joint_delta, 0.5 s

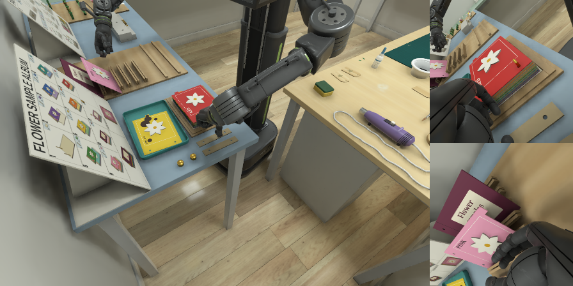R joints 40 62 -57 87 -57 36 -103, 563 -241 910, 25 97 -1, 48 -13 -87, 17, tips 12 25 104, 20 54 105, 6 55 105, -8 34 55, -18 33 50. L joints 69 54 -90 70 124 -70 -97, 503 295 835, 0 0 -100, 18 98 0, 17, tips 14 -18 91, 14 -60 91, 6 -37 62, -8 -34 56, -18 -33 50. Torso joints 724. Base. Camera 845 656 1368, -45 -46 -77, -72 69 1

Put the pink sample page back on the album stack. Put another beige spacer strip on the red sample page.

R446402599316543487220501t500500500i500500500r500500499l499500499 L500501500502499501501499m500500500r500500500l500500500 B500500500
